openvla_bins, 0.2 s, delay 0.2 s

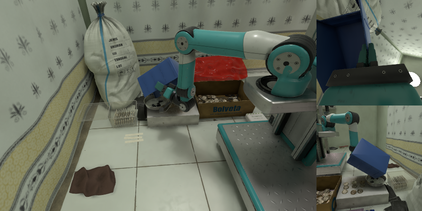R 2 -108 983, -75 -53 39, -45 -2 -89, 3. Camera 774, -4 -80 -60

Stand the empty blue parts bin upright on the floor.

112 108 118 99 137 114 0
